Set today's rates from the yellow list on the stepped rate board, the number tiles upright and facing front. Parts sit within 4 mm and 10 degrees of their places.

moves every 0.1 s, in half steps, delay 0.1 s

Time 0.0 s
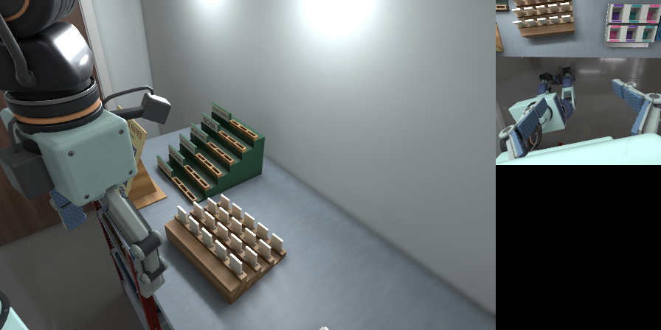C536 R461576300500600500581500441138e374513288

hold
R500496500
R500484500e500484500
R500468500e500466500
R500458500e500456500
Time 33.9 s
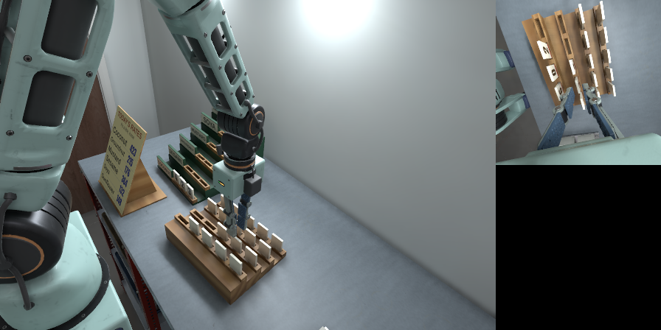C536 R499633367500600500571500570022e468492326

R502546499
R500550500
R500538500
R499522498500500500478
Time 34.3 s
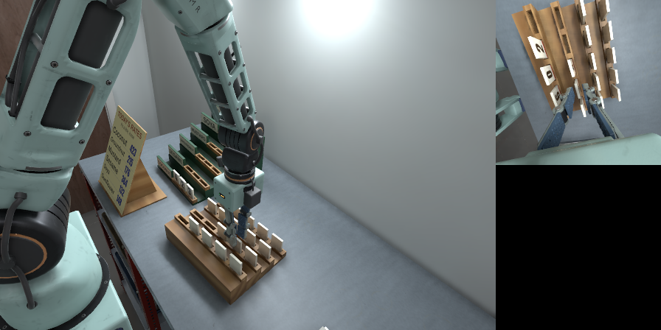C536 R499642366500600500571500571022e473496329

R499508498
R500502500
hold
hold
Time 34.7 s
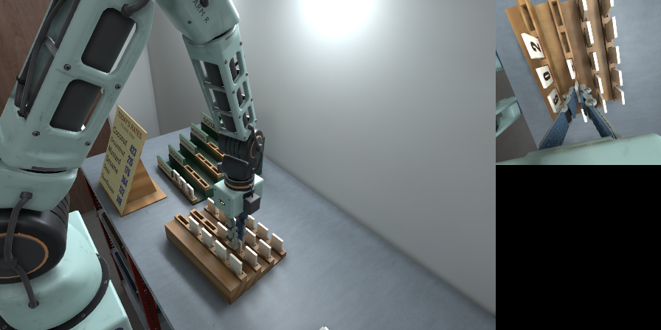C536 R499645366500600500571500571005e475498331

hold
R500498500
R500486500
R500472500
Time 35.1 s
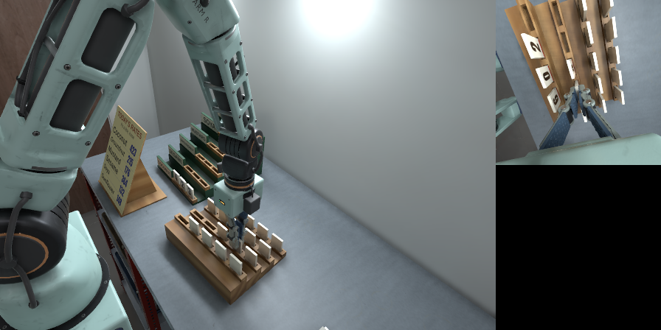C536 R499645366500600500571500571005e475498331

R499448508500508500500
R496426521500520500500
R489424543500544500500
R479438563498568501500
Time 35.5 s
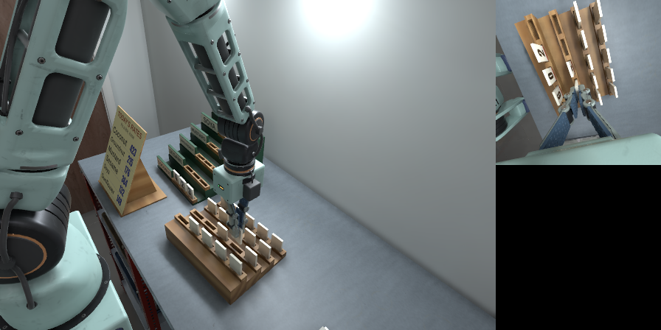C536 R498631369501600500578499562005e464491327

R475456574498584501500
R474470576500588500500
R472478577500592500500
R471486575500592500500
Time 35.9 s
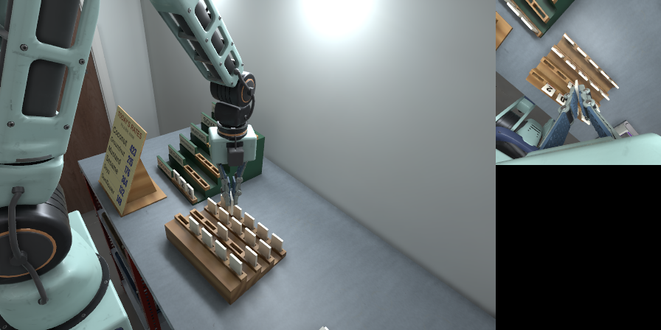C536 R493622385501600500600499504005e458491334

R469492576500592500500
R467494573500592500500
R464496573502592499500
R465498575502592499500
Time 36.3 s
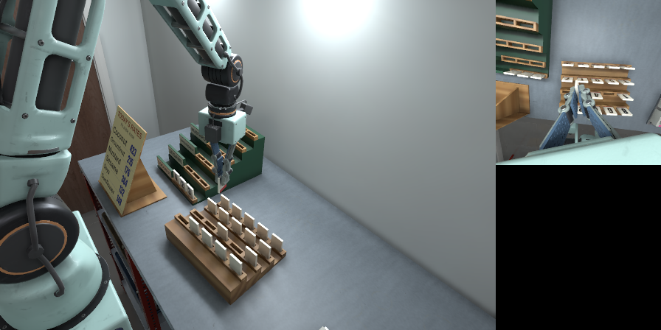C536 R486620402500600499579499439005e455493344

R463502572500592500500
R461504573500592500500
R458506573502592499500
R457508571502592499500
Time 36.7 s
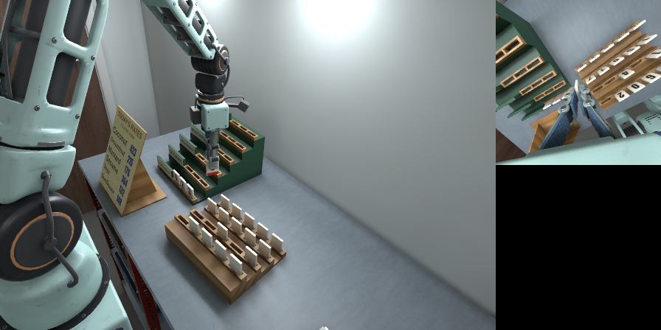C536 R479620416500600499531499405005e452497353

R458510568502592499500
R456512569500592500500
R453516572500590500500
R450520572502584499500
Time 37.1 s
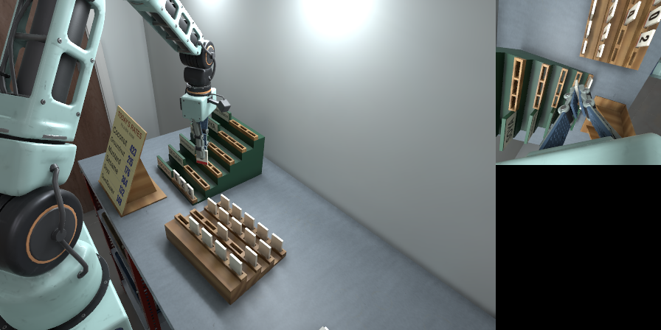C536 R469622431500600499462499407005e444503364

R449524567502564499500
R451528558502538499500
R469528538502518499500
R489524514503506500500
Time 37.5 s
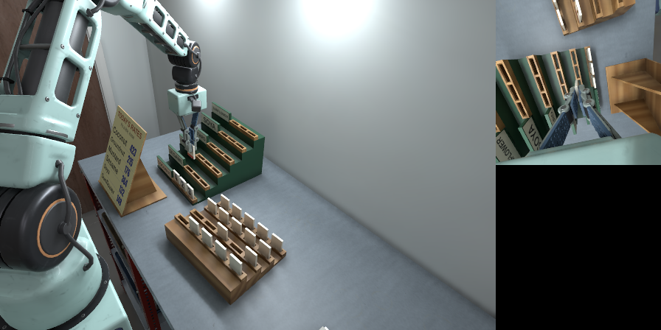C536 R457628447500600499423500436005e435513377

R498516501
R502512499
hold
R500504500
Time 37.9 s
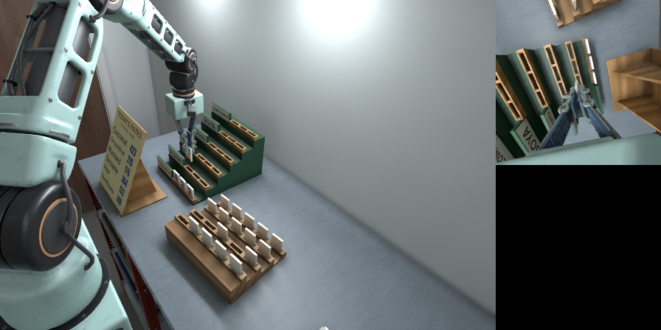C536 R457632448500600500422500437005e436514377

hold
hold
hold
R497518500
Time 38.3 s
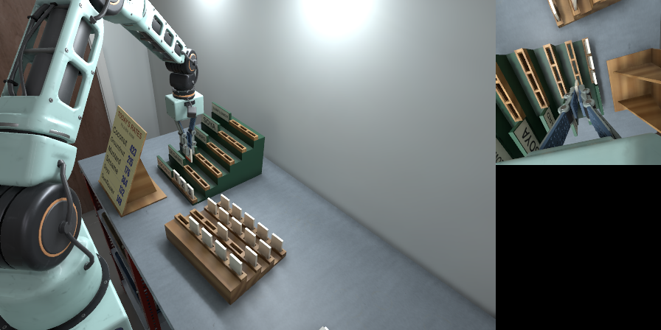C536 R457632448500600500422500437005e436514377

R496536498
R496542498
R497536500
R499534498
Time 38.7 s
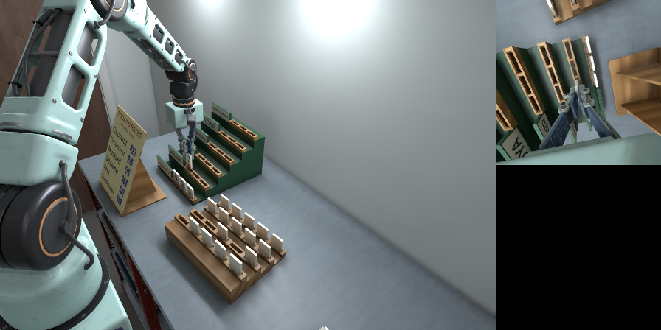C536 R456640448500600500422500437005e436518380

R500528500
R502520499
R500512500500500500516
R500506500
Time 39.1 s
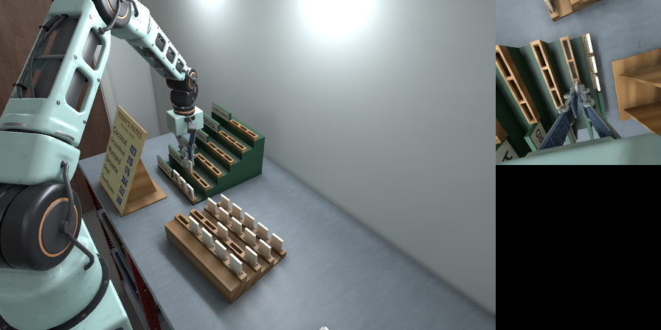C536 R456645448500600500422500437005e436520382

hold
hold
R500496500
R500486500
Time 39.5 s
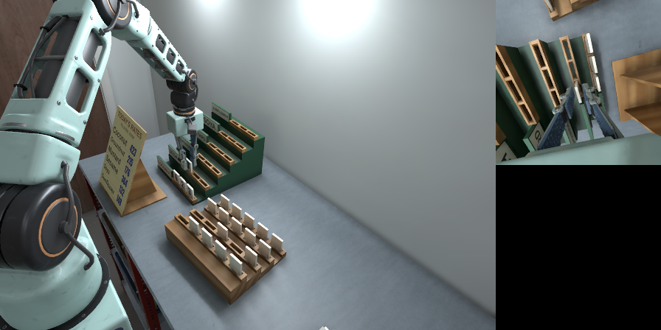C536 R456645448500600500422500437022e436520382

R502470499
R510446490500498500500
R521430475498496501500
R545440453500496500500
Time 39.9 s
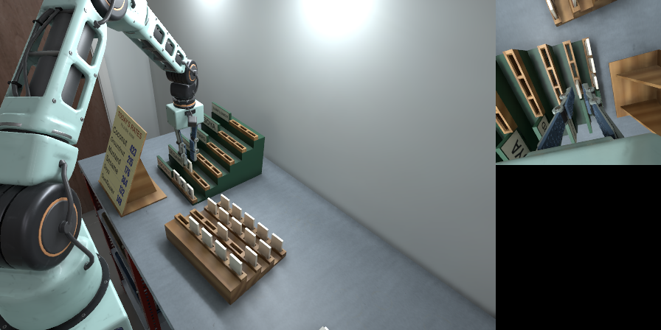C536 R458634445500600500423500436022e437514377

R565466431500494500500
R573488422498494501500
R575502418498494501500
R575512418499494498500
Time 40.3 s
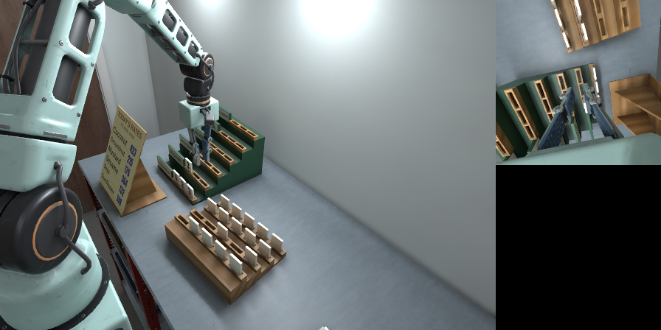C536 R474630429499600500426500433022e444505367

R572518423499494498500
R566526428
R554532440500496500500
R535532464
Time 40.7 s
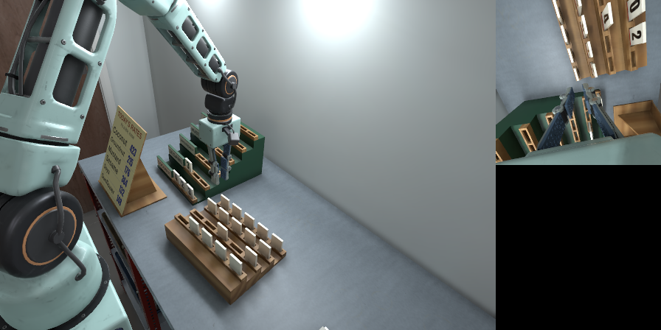C536 R488636413500600501428500430022e452503363

R513528487
R500520497
R499510498
hold
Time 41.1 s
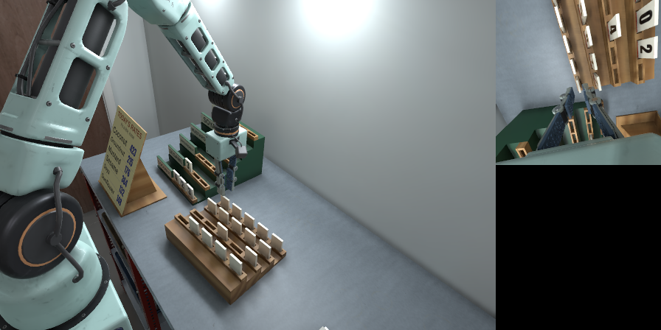C536 R489640411500600500429500430022e454505364

hold
R500500503
hold
R500504500
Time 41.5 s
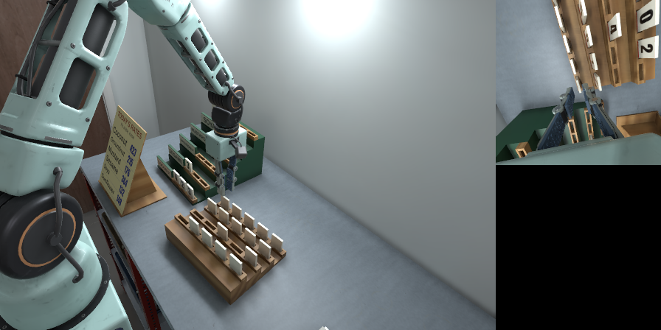C536 R489640412500600500429500430022e454505364

R498518501
R497534503
R497546503
R500550500
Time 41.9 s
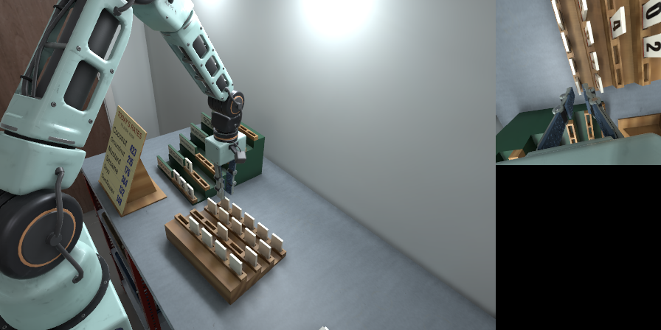C536 R489647412500600500429500430022e455509368

R502540499
R500524500500500500478
hold
R500502500
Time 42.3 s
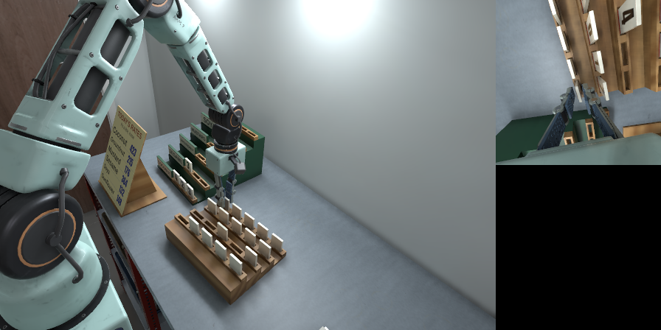C536 R489653412500600500429500430017e457512370

R500500500
hold
hold
R500498500
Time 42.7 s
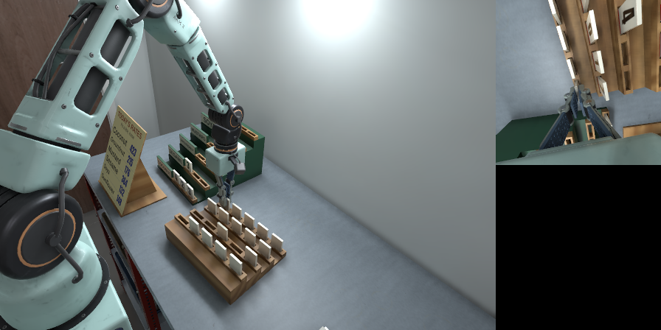C536 R489653412500600500429500430005e457512370

R500486500
R498472501500494500500
R487458513500474500500
R476452525500450500500
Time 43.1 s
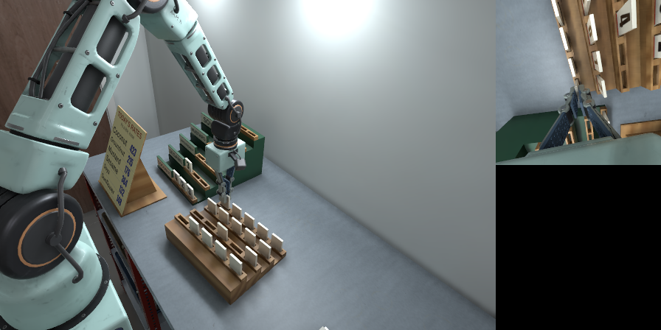C536 R489649412500600500432500427005e456511369

R474460529500428500500
R477470526500412500500
R478478523498406501500
R478480523501406502500e521496485
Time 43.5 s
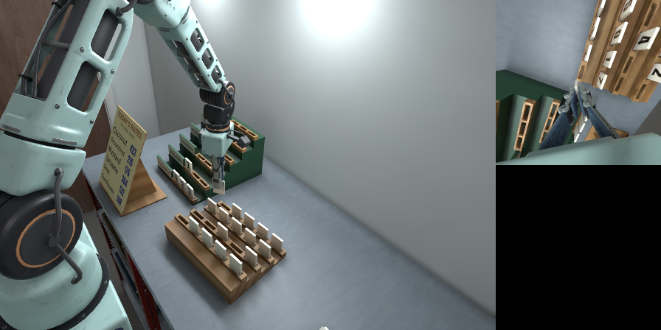C536 R483641418500600500483500401005e455507365

R476482525501406502500e523498487
R478480523500406500500
R477480526500406500500
R476482527501406502500
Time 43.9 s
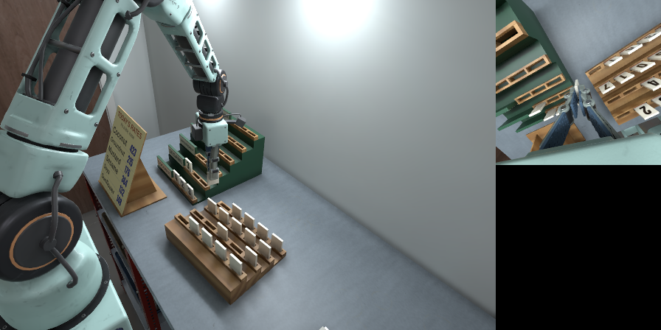C536 R478636423500600500552500414005e459506363

R476484525501406502500
R478482523500406500500
R476482525500406500500
R476484527501406502500
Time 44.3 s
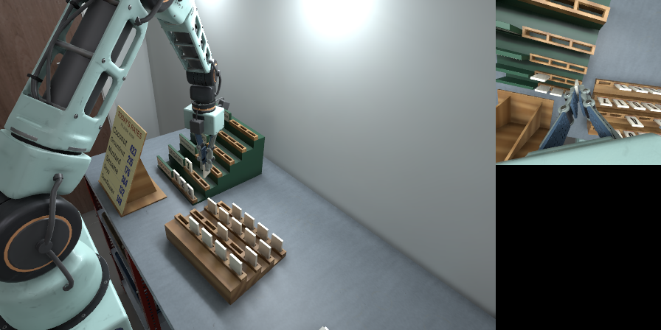C536 R472632430500600500598500479005e463507362

R475486526501406502500
R476486527501406502500
R471488531500414500500
R467492535500426500500
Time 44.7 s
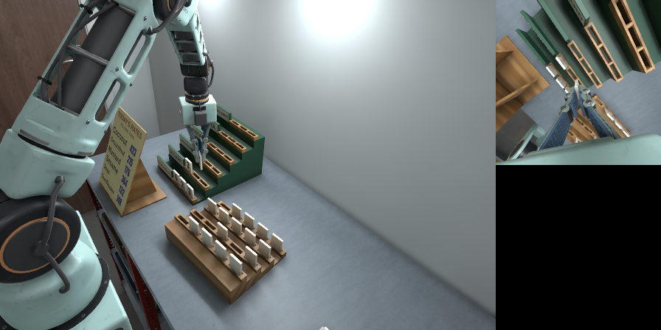C536 R468629435500600500592500539005e466509362

R476506525500456500500
R489518512503482500500
R497518503
R500512500500500500500
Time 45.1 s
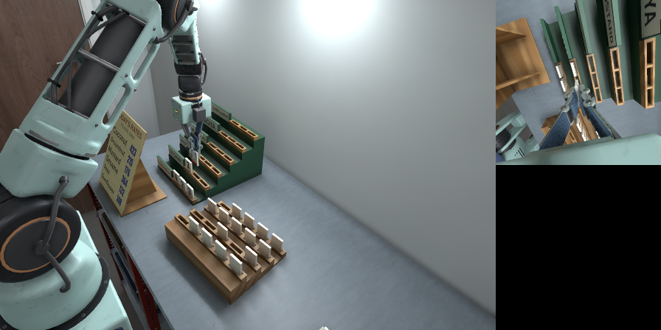C536 R463631439500600501578500563005e467513366

hold
R500504500
hold
hold
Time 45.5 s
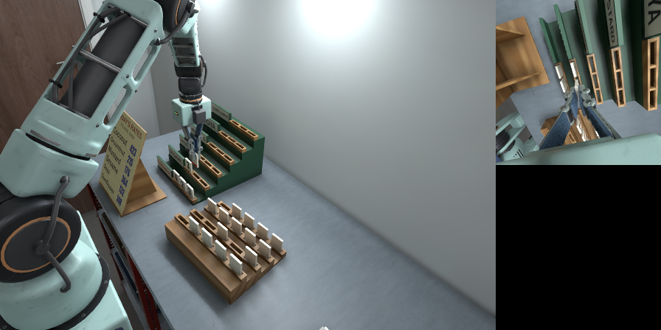C536 R463632439500600500578500563005e467514366

hold
R502518499
R502536496500502500500
R502544496
R499538498
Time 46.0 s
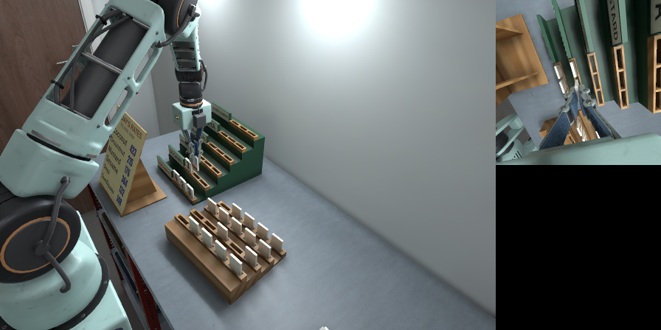C536 R464637439500600500578500562005e468516368

R497534500
R500526500
R502520499
R500512500500500500516
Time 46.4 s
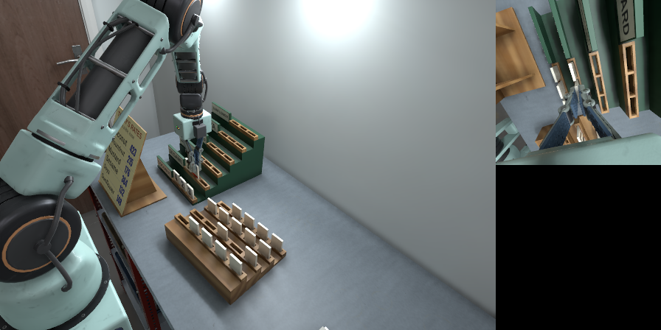C536 R463644439500600500578500562005e468519371

hold
R500502500
hold
R500498500
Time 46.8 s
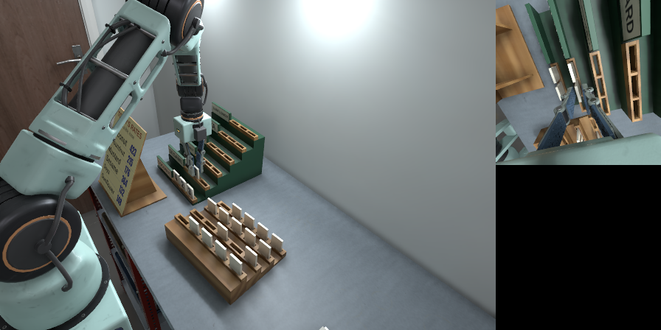C536 R463645439500600500578500562022e468520371

R500486500
R502472499
R504450489
R509434477500498500500
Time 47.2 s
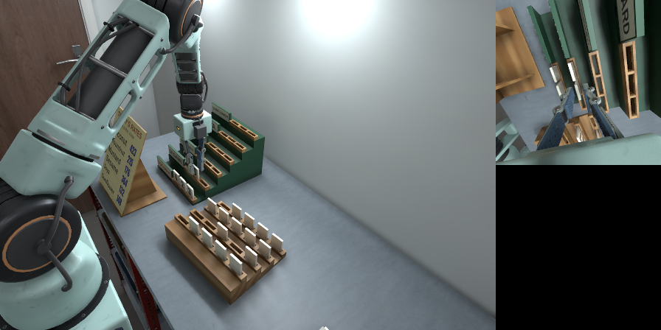C536 R464641438500600500578500562022e468516368

R521438450500496500500e509452441
R533454424500496500500
R539470412500496500500
R539478406498496501500
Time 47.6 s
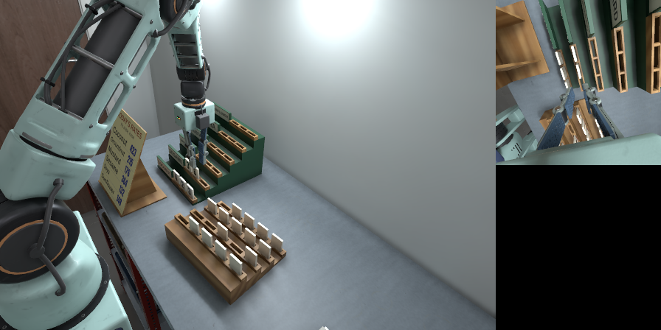C536 R469629426501600501577499564022e469504353

R538486404498494501500
R540490403
R539494406497496500500
R541498407497496500500
